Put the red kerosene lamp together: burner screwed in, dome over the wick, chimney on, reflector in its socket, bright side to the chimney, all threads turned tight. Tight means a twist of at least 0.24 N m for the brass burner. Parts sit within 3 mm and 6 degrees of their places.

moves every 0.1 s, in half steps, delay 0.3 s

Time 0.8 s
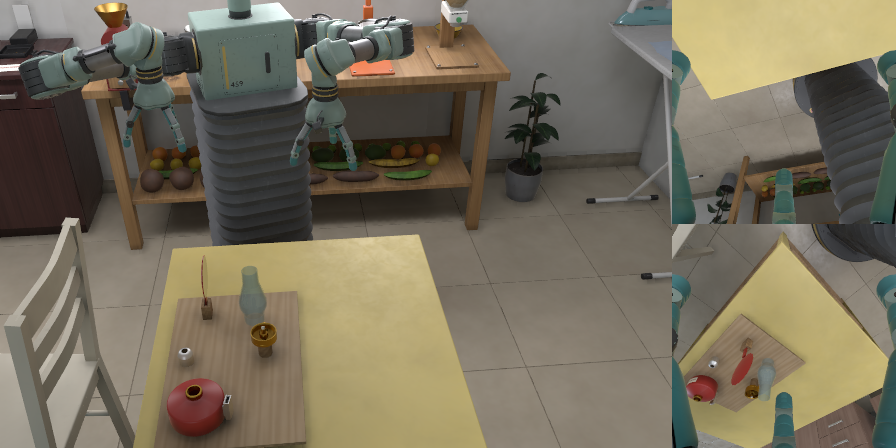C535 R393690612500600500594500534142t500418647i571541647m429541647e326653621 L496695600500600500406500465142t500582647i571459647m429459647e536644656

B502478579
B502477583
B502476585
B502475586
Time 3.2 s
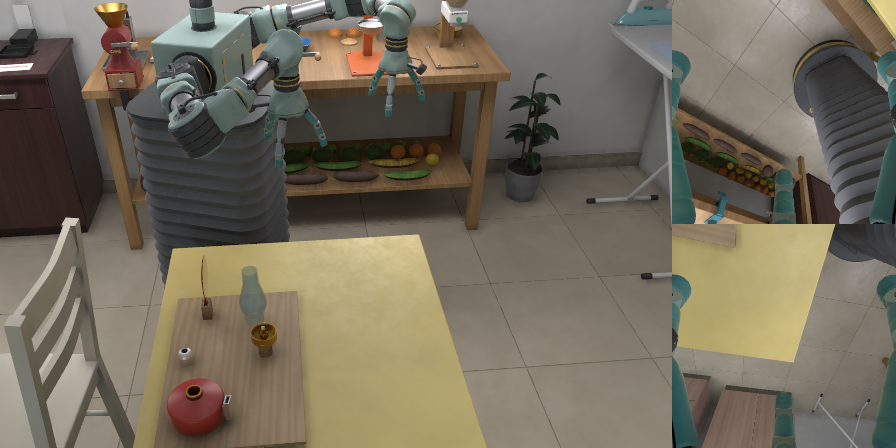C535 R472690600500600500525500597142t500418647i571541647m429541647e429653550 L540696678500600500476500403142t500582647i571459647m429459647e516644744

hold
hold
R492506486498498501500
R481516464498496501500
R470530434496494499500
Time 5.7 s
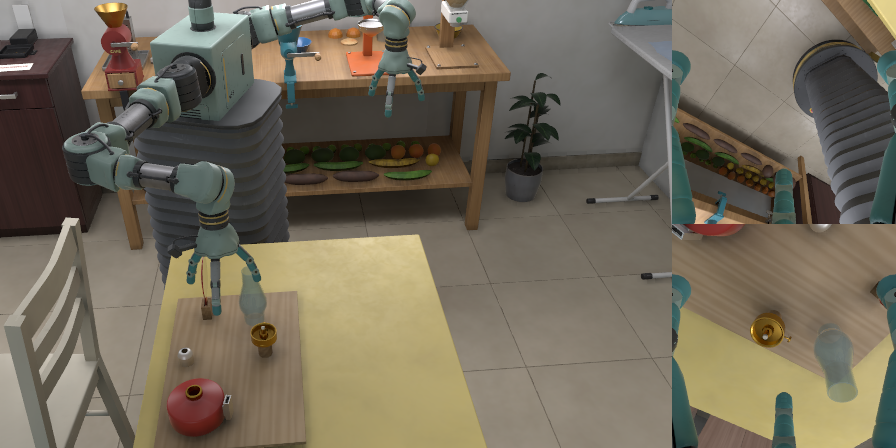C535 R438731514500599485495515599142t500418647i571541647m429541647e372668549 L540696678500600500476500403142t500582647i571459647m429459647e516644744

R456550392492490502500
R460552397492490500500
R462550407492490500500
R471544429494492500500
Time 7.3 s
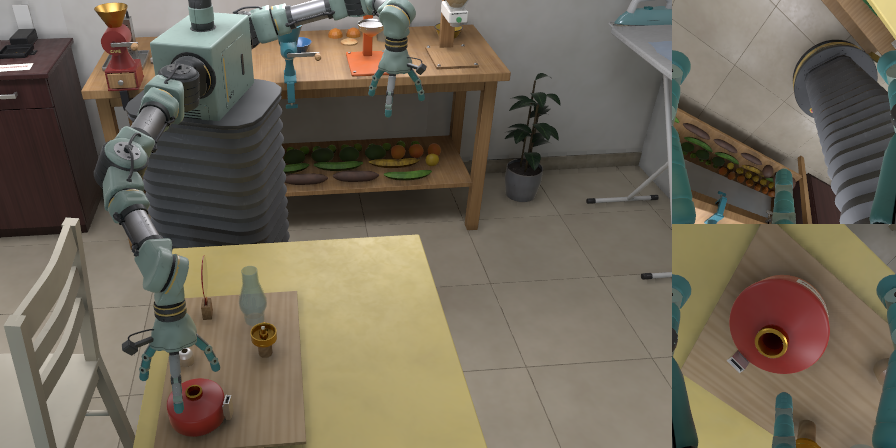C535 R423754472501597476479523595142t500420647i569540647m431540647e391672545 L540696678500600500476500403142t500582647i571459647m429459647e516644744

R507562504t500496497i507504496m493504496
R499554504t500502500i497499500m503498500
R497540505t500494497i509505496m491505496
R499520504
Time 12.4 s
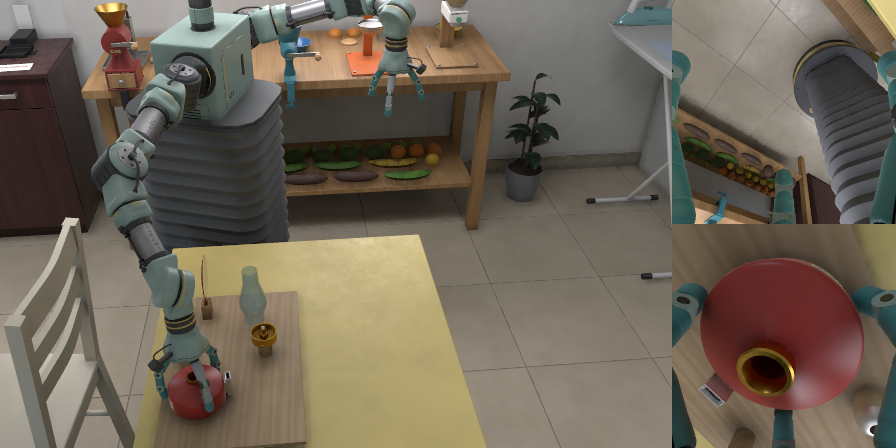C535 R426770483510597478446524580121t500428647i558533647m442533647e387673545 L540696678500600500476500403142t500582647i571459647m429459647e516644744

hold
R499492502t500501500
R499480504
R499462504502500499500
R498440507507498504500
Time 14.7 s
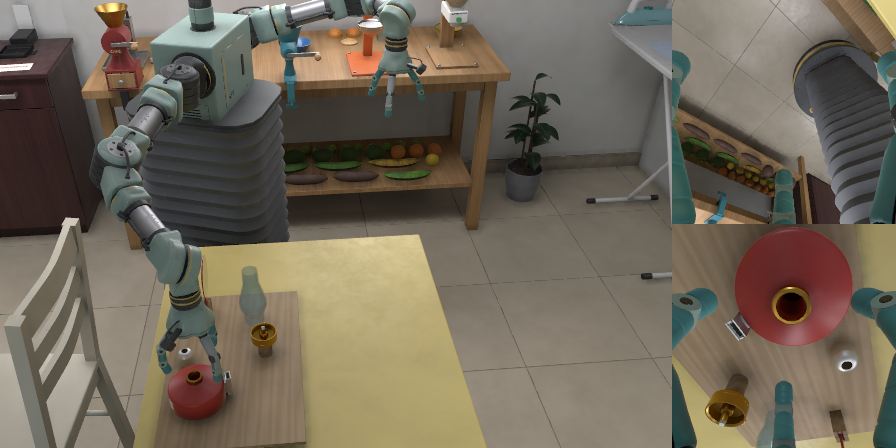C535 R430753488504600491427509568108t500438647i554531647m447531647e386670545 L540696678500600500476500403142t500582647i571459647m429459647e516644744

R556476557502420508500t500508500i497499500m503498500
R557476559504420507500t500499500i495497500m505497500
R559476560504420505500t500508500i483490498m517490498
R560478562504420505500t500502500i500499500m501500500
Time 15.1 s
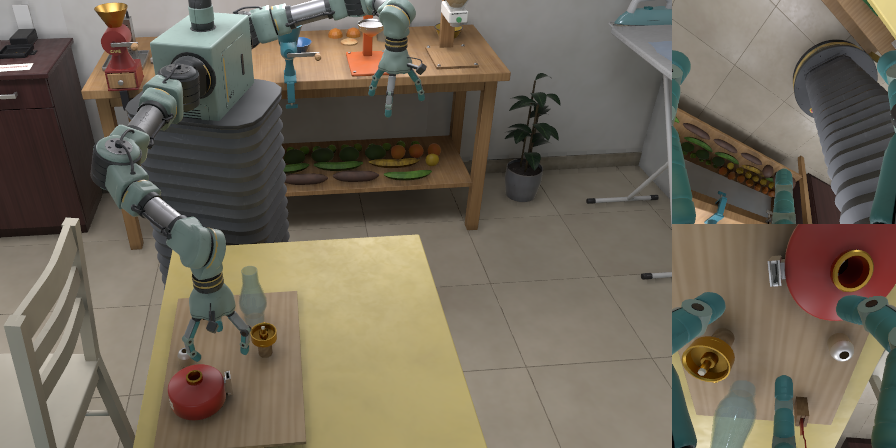C535 R439750497503600494404504527093t500444647i546526647m453527647e386669545 L540696678500600500476500403142t500582647i571459647m429459647e516644744

R557484560504422505500t500504500i504502500m497502500
R552492556505426503500
R546504549505432503500
R531514535504446501500e536500496
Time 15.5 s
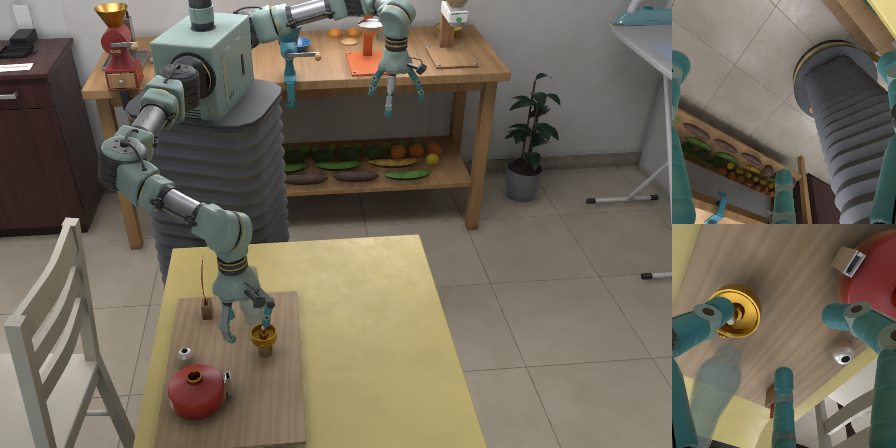C535 R450746507501600497403500478076t500449647i538521646m462522646e390669545 L540696678500600500476500403142t500582647i571459647m429459647e516644744

R516520520502460501500
R504514507
R499506504500490500500
R499498502500498500500
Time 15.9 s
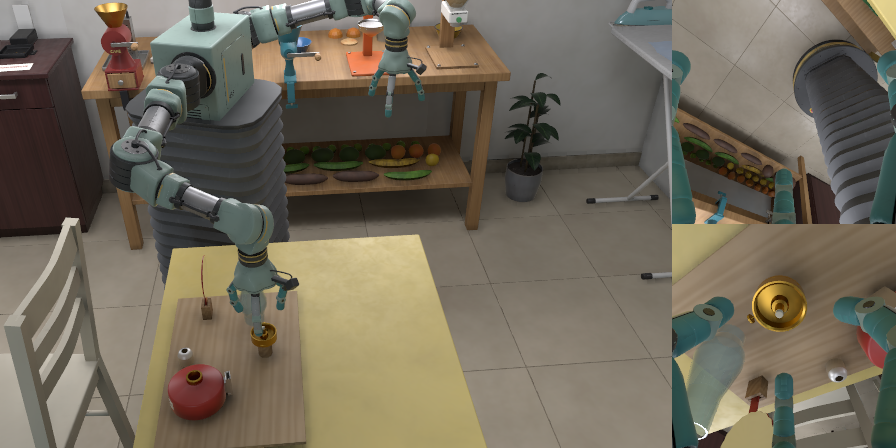C535 R458748515500600500419500442086t500449647i544525647m456525647e395670544 L540696678500600500476500403142t500582647i571459647m429459647e516644744

hold
hold
hold
hold
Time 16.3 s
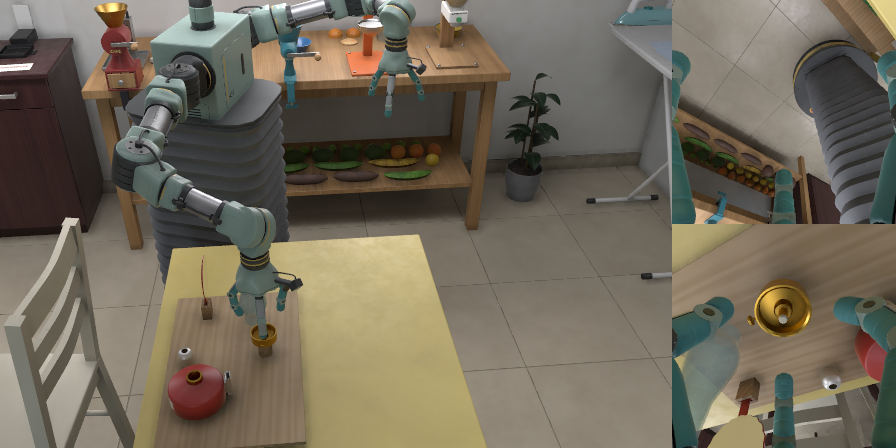C535 R458749515500600500423500436086t500449647i544525647m456525647e397669544 L540696678500600500475500403142t500582647i571459647m429459647e516644744

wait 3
R501510502t500505500i496498500m504497500
R503526503
R501544504t500505500i496498500m504498500
R499554504t500501500i499500500m501500500
R497548503t500506499i492496499m508496499
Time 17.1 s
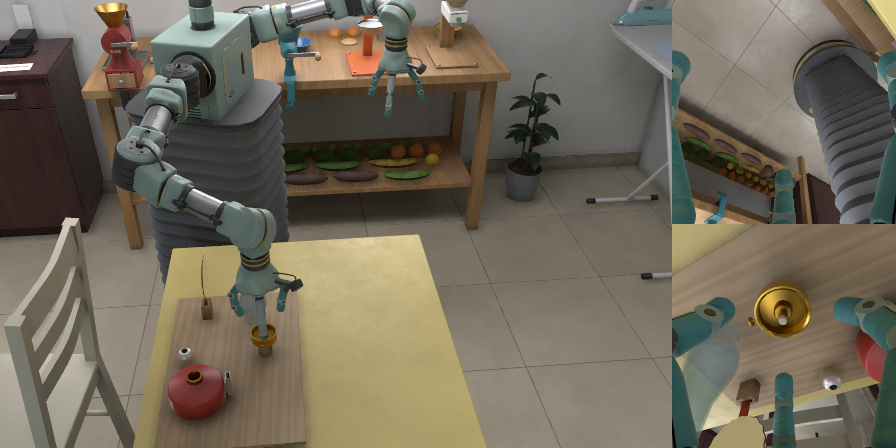C535 R459751515500600500423500436080t500452647i542524647m458524647e398670544 L540696678500600500476500403142t500582647i571459647m429459647e516644744

R499536502t500502500i497498500m503499500
R499518502t500506499i493496499m507496499
Rt500499500i501500500m499501500
hold
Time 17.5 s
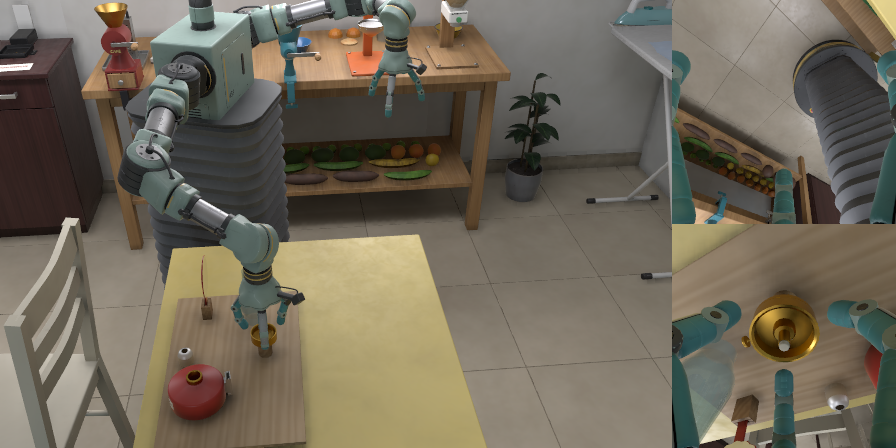C535 R459760515499600501423500436069t500457646i536521646m464521646e401673544 L540696678500600500476500403142t500582647i571459647m429459647e516644744

hold
hold
Rt500504500i497498500m503498500
Rt500512500i490494500m510494500
hold
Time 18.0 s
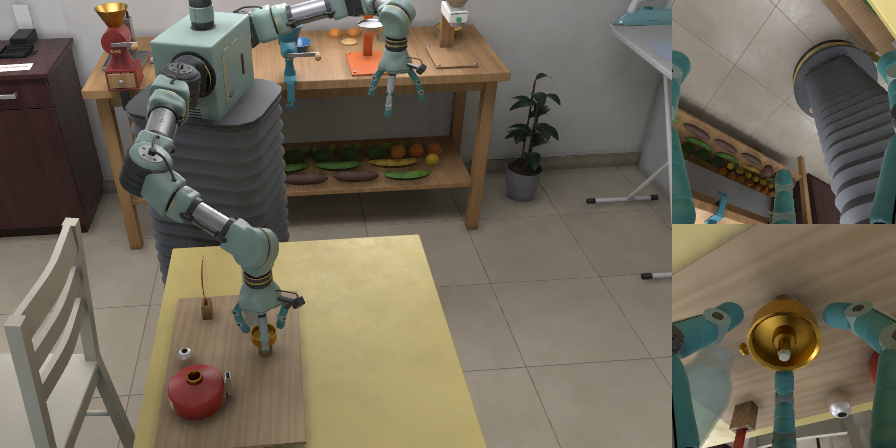C535 R459762516500600500423500436070t500457646i537521646m463522646e401673544 L540696678500600500476500403142t500582647i571459647m429459647e516644744

Rt500502500i497499500m503498500
Rt500509497i487493496m513492496
Rt500519493i475486489m525486489
R499494502t500526490i468482484m532482484
R499484502
R499468502
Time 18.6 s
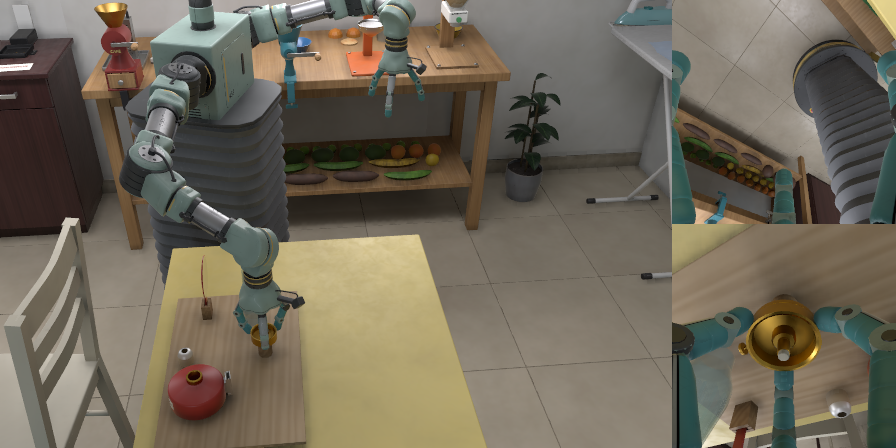C535 R459762516500600500423500436053t500466646i530517646m470517646e401673544 L540696678500600500476500403142t500582647i571459647m429459647e516644744

R499444502
R496426501500498500500
R485412490500486500500
R469412474500472500500
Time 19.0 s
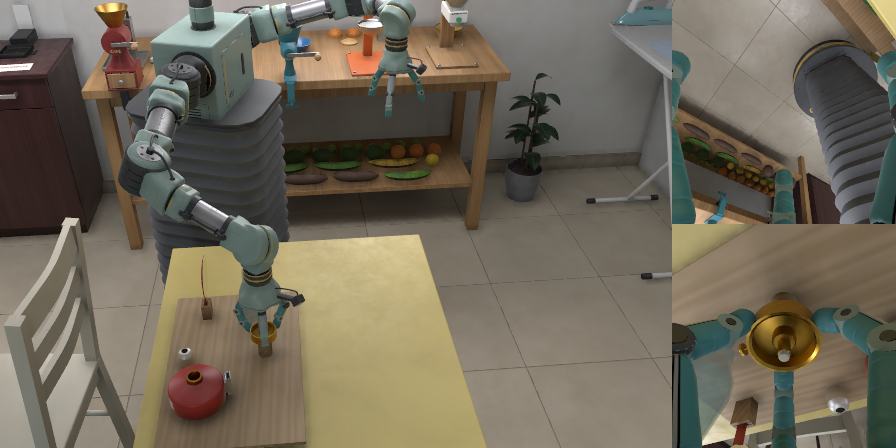C535 R459757515500600500423500436051t500467646i529516646m471517646e399672544 L540696678500600500476500403142t500582647i571459647m429459647e516644744

R446428449500460500500
R427448429500454500500
R418466420500454500500
R416472418500454500500
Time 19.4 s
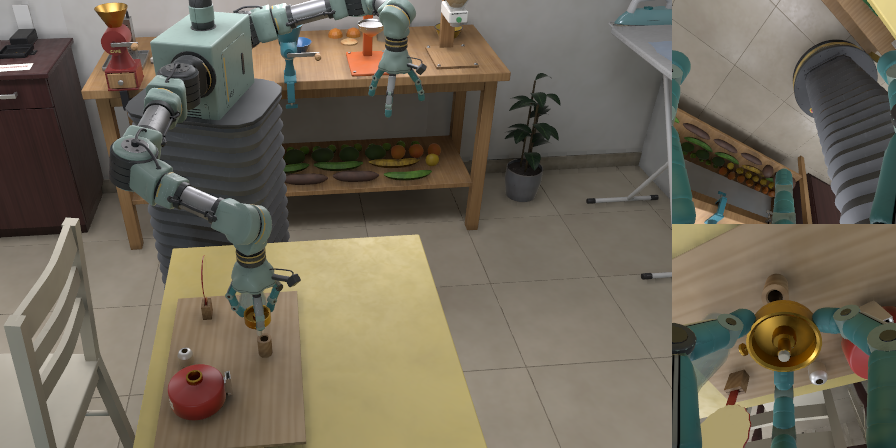C535 R454743511500600500432500426051t500467646i529516646m471517646e394668544 L540696678500600500476500403142t500582647i571459647m429459647e516644744

R416478418498454501500
R416480418498454501500
R422490425498458501500
R433500436498462501500
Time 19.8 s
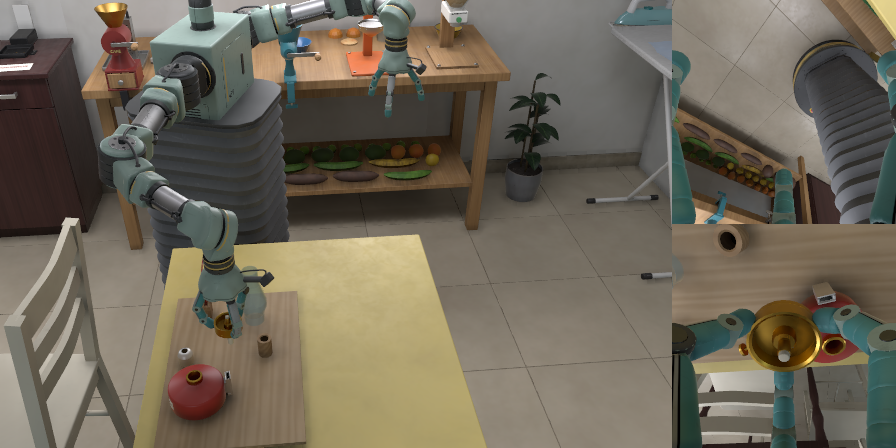C535 R442739498500600501453501412051t500467646i529516646m471517646e390668545 L539695678500600500476500403142t500582647i571459647m429459647e516644744

R454514455498470501500
R472520475498478501500
R487516491
hold
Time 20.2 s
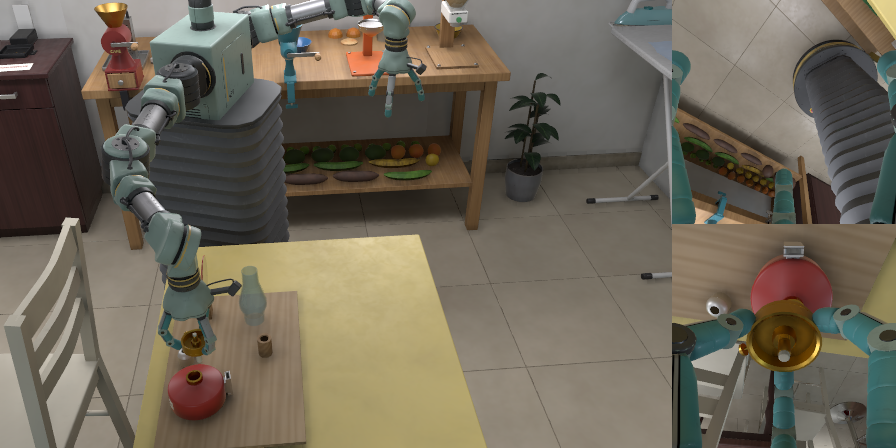C535 R428738483500600500478500402051t500467646i529516646m471517646e393668544 L540696678500600500476500403142t500582647i571459647m429459647e516644744

hold
hold
hold
hold
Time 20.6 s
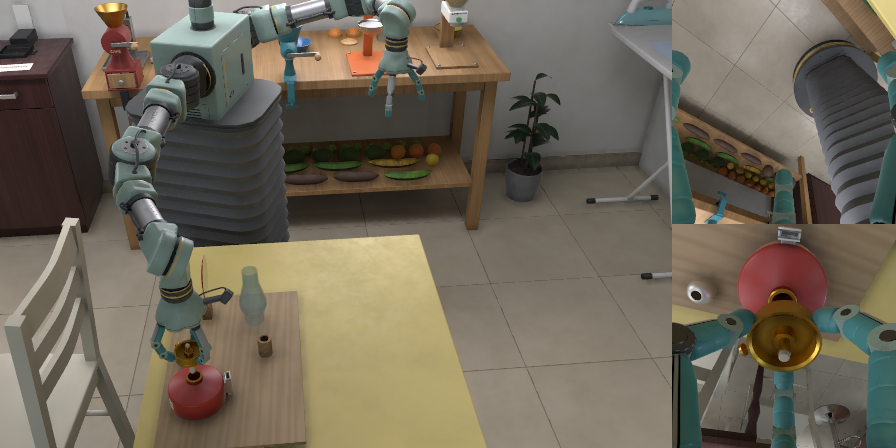C535 R426741482500600500483500401051t500467646i529516646m471517646e395669544 L540696678500600500476500403142t500582647i571459647m429459647e516644744

hold
R498496507
hold
hold
Ri469484484m531484484
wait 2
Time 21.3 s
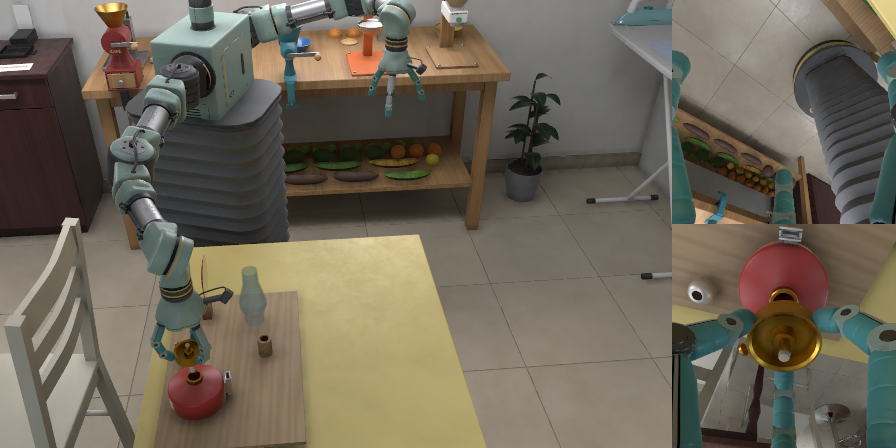C535 R426741482500600500483500401051t500467646i529516646m471517646e394669544 L540696678500600500476500403142t500582647i571459647m429459647e516644744

R501504504500494500500
R501514504500490500500
R499526504500486500500
R498532507499486498500
R499534504499486498500
R499532504500488500500
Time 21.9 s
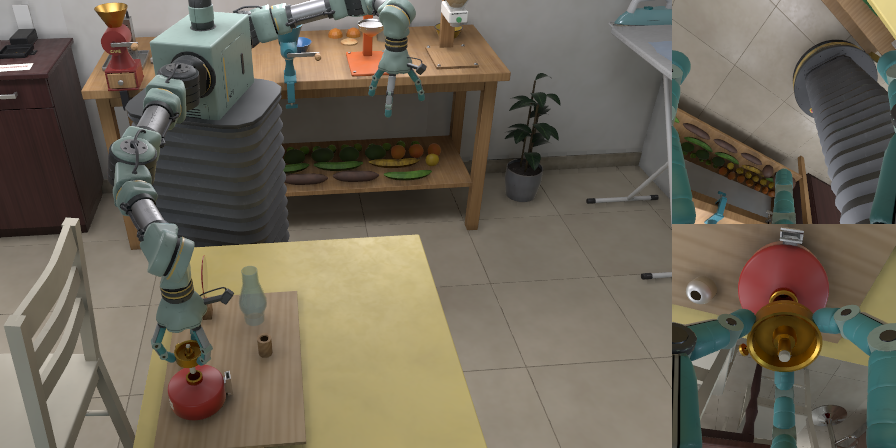C535 R426742482500600500486500401051t500467646i529516646m471517646e395670544 L540696678500600500476500403142t500582647i571459647m429459647e516644744

R499530504500492500500
R500526506
R497520505
R497514505
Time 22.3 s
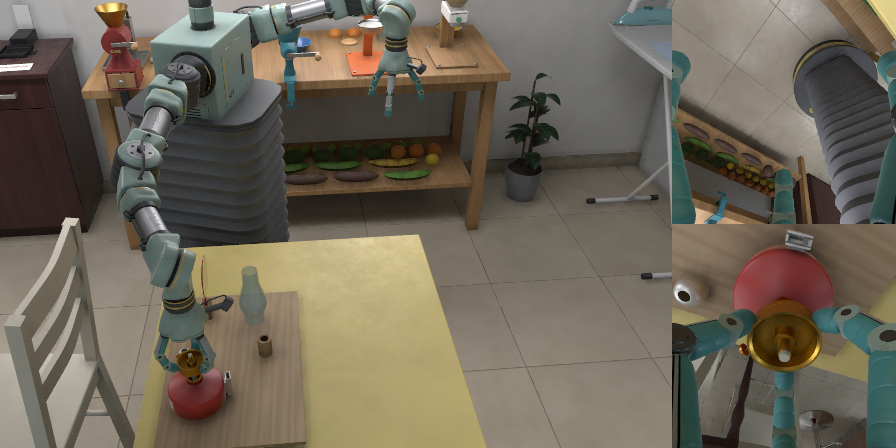C535 R426749482500600500494500400051t500467646i529516646m471517646e397672544 L540696678500600500476500403142t500582647i571459647m429459647e516644744

R497510505
R499508504498504501500
R499510504500528500500
R499508502500558500500
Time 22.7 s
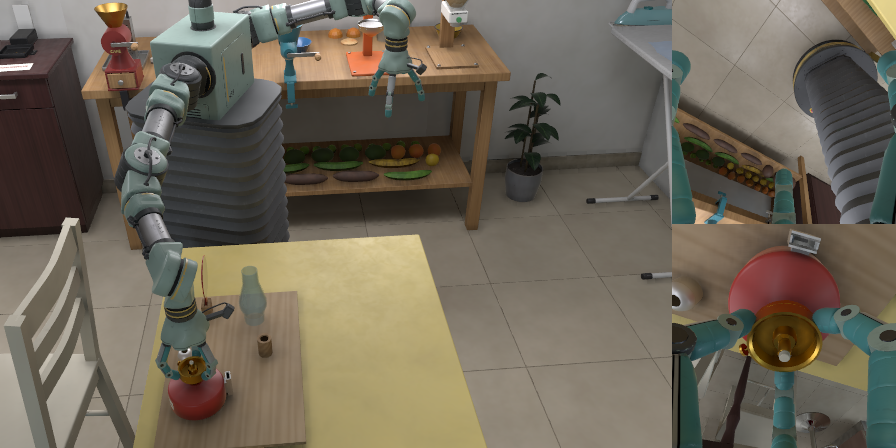C535 R426754482500600500496500400051t500467646i529516646m471517646e399674544 L540696678500600500476500403142t500582647i571459647m429459647e516644744

R501508502502592499500
R501508502502616499500t500522491i468485484m530482485
R499508502502630499500
R499508502500634500500
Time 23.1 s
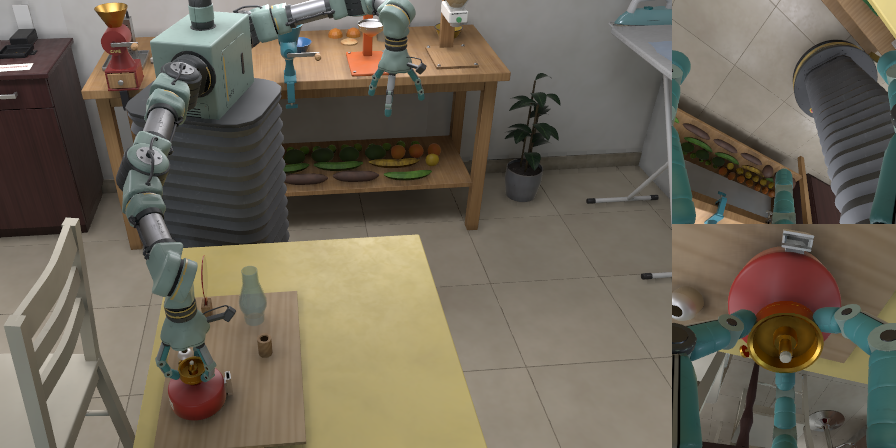C535 R426754482501600499475500403051t500468645i530516646m472518645e400675544 L540695678500600500476500403142t500582647i571459647m429459647e516644744

R499508502501636502500
R499508502500636500500
R497508503502636499500
R497508503502636499500e513502500
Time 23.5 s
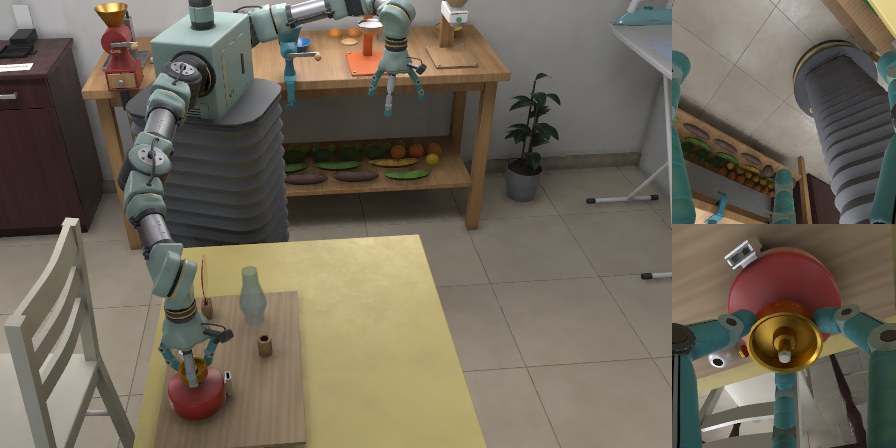C535 R427754482501600499414500449051t500468645i529516646m471517645e400675544 L540696678500600500476500403142t500582647i571459647m429459647e516644744

R497508503502636499500
R497508503500636500500
R497508505500636500500
R497508505502636499500
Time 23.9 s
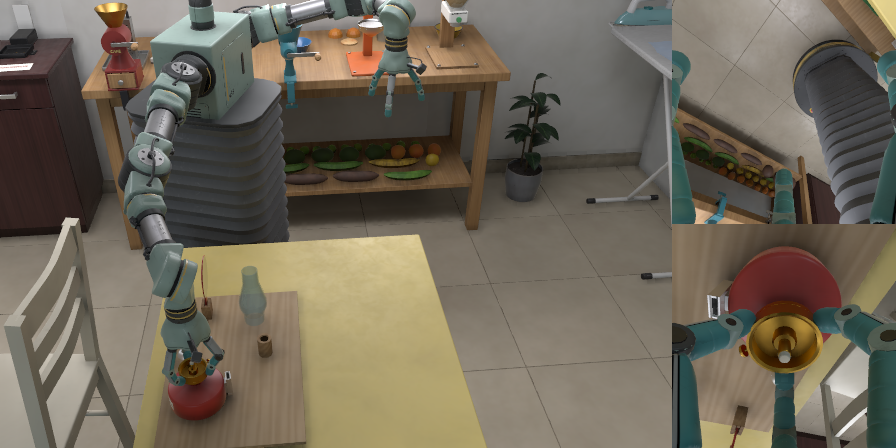C535 R426754482501600500402501519051t500467645i529516645m471517645e400675544 L540696678500600500476500403142t500582647i571459647m429459647e516644744

R497508505502636499500
R497508505502636499500
R497508505501636502500
R497508505502636501500
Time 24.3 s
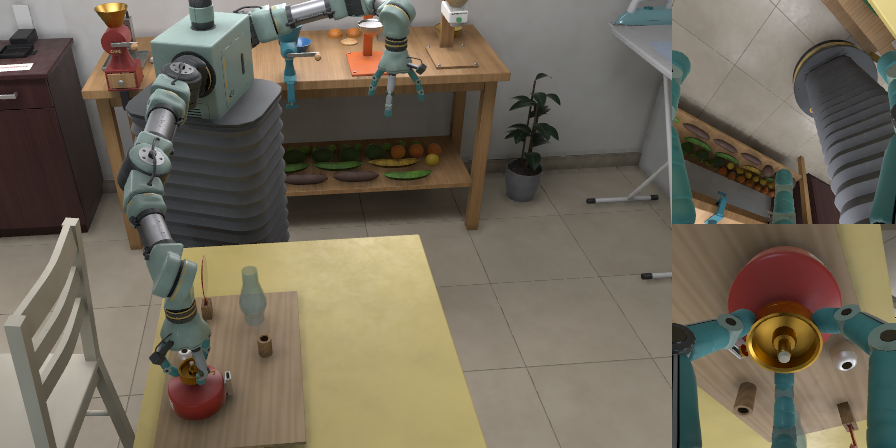C535 R426754482501600499448501585051t500467645i529516645m471517645e400675544 L540696678500600500476500403142t500582647i571459647m429459647e516644744

R497508505502636499500
R497508505502636499500
R497508505500636500500
R498508507502636501500
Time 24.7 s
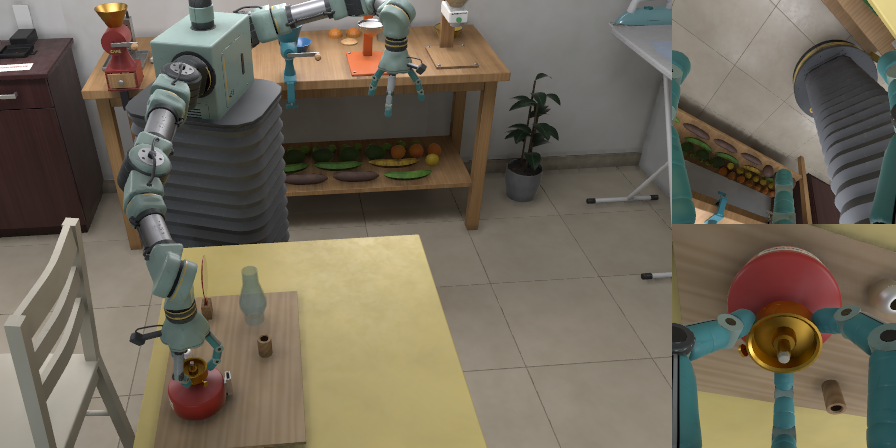C535 R426754482500600500528500596051t500467645i529516645m471517645e400675544 L540696678500600500476500403142t500582647i571459647m429459647e516644744

R500508506502636499500
R499508504502636499500
R499508504500636500500
R499508504502636499500e513502500
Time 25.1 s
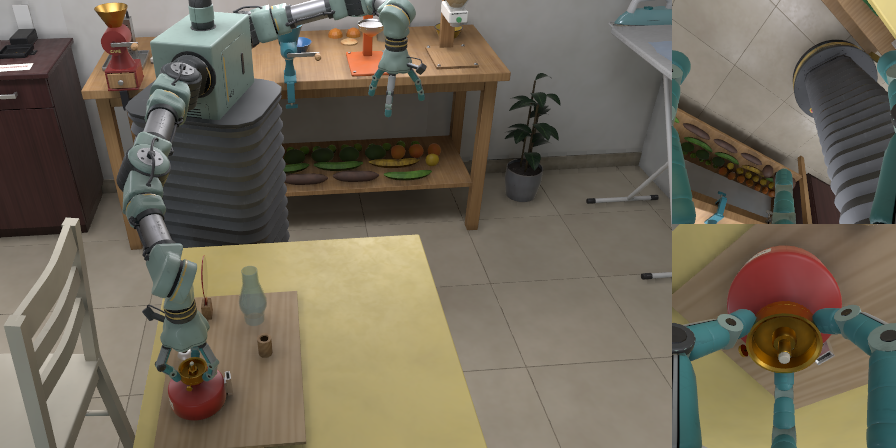C535 R426754482500600500594500534051t500467645i529517645m470517645e400675544 L540696678500600500476500403142t500582647i571459647m429459647e516644744

R499508504502636499500
R501508504502636499500
R501508504502636499500
R501508504502624499500
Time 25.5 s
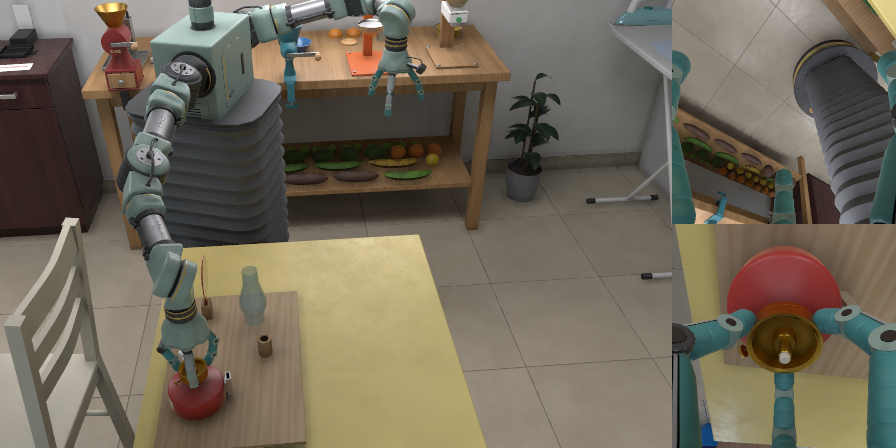C535 R426755482501600499593499463050t500468645i529517645m471517645e399675544 L540695678500600500476500403142t500582647i571459647m429459647e516644744

R499508504502584499500
hold
Re502516501
hold
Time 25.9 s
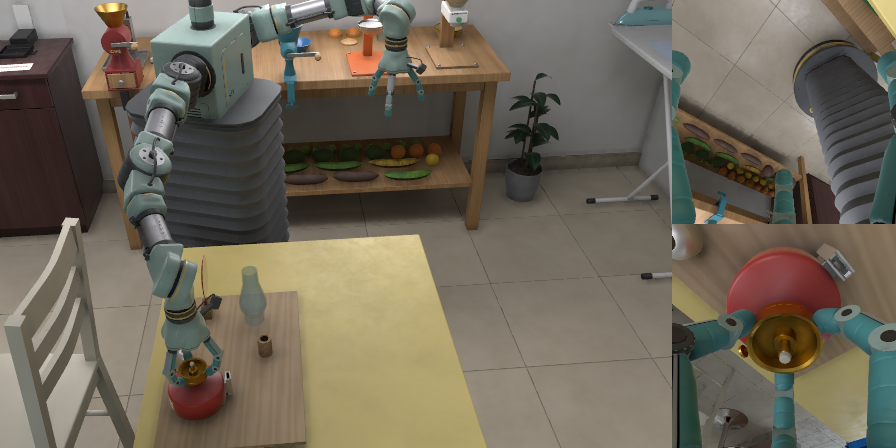C535 R426755482501600500537499407051t500468645i529517645m471517645e400675544 L540696678500600500476500403142t500582647i571459647m429459647e516644744

Ri468486485m531484485
Re504520501
hold
Re504524501
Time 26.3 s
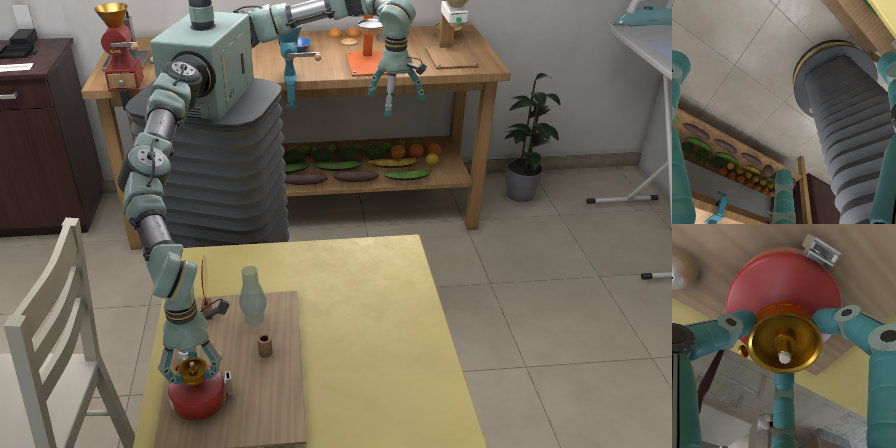C535 R426755482501600500520500402051t500468645i529517645m471517645e399676545 L540696678500600500476500403142t500582647i571459647m429459647e516644744

hold
Re505522503
hold
Re505524503
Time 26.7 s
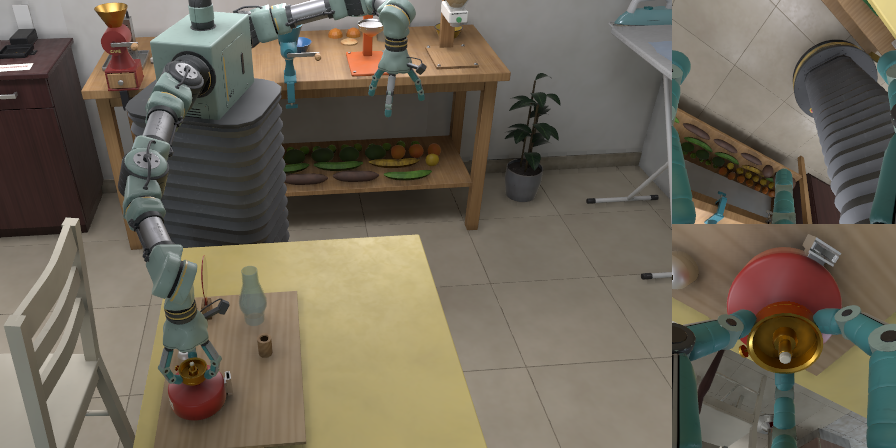C535 R426755482501600500520500402051t500468645i529517645m471517645e399678545 L540696678500600500476500403142t500582647i571459647m429459647e516644744

hold
Re509526502
hold
Re509530504
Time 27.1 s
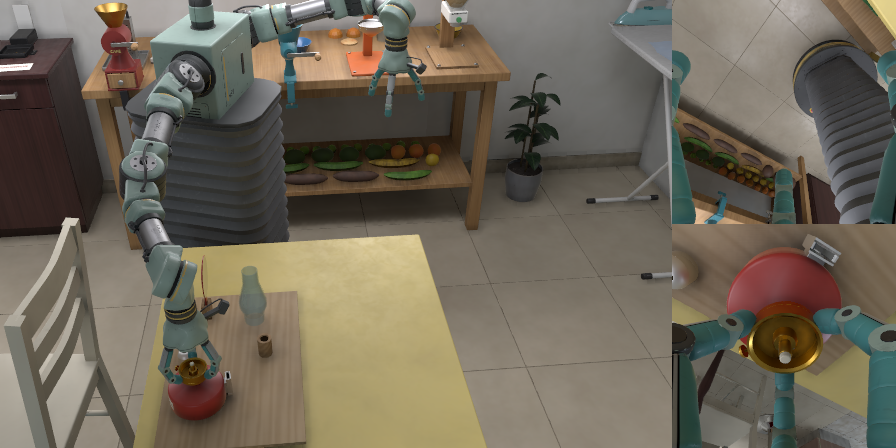C535 R426755482501600500520500402051t500468645i529517645m471517645e398680545 L540695678500600500476500403142t500582647i571459647m429459647e516643744

hold
Re509530504
hold
Re511526503
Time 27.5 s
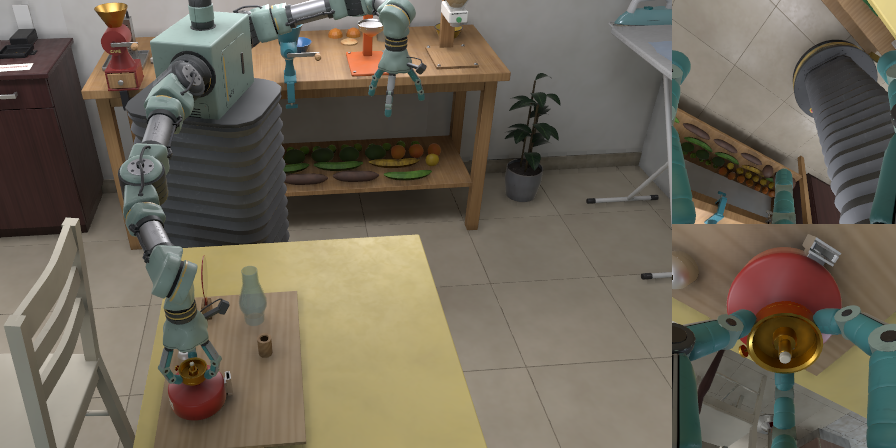C535 R427755482501600500520500402051t500468645i529517645m471517645e398684546 L540695678500600500476500403142t500582647i571459647m429459647e516644744

hold
Re514528504
R497508505500506500500
R497508505500518500500
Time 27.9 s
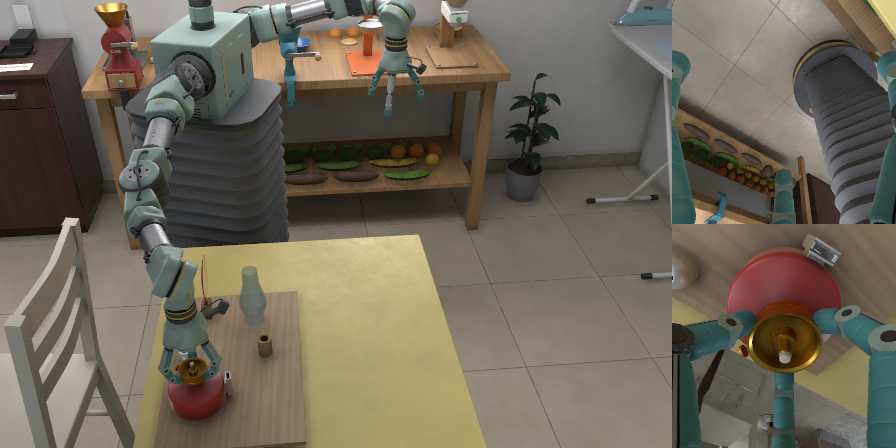C535 R427755482501600500520500402051t500468645i529517645m471517645e398686546 L540696678500600500476500403142t500582647i571459647m429459647e516644744

R499508504501532502500e514518504
R499508502501540502500e523528508
R499508504500538500500e525538507
Rt500522492i468485484m532485485
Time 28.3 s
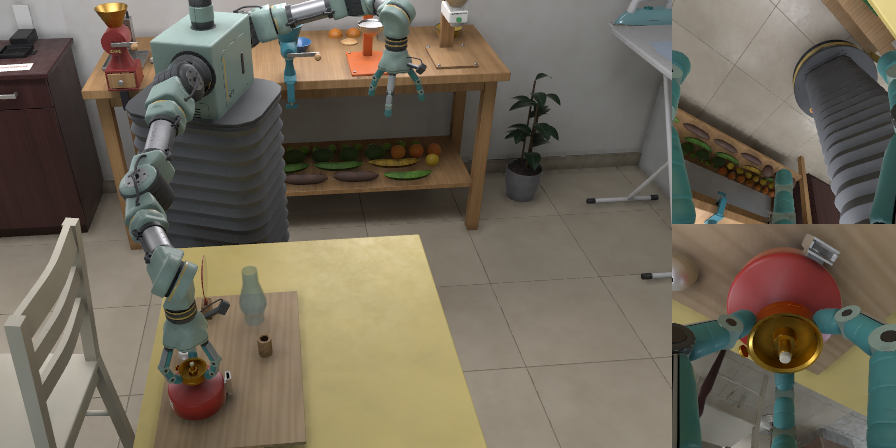C535 R427755482501600499514499401051t500468645i529517645m471517645e399689547 L540695678500600500476500403142t500582647i571459647m429459647e516644744

hold
hold
R497508505500502500500
hold
